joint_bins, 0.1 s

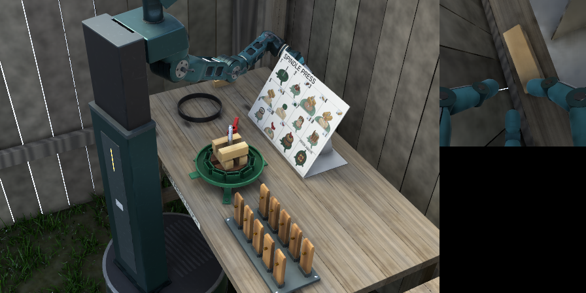R joints -10 57 43 -72 -87 -109, 678 -80 75, 6 -55 -84, -34 78 -53, 38, tips 0 -27 152, 23 14 153, -23 14 153. Torso joints 525. Base. Camera -825 -1303 1302, 51 59 -63, 76 -65 1

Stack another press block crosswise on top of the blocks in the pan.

128 128 127 128 128 128 64 128 128 128 128 128 128 128 128 128 128 128 128 128
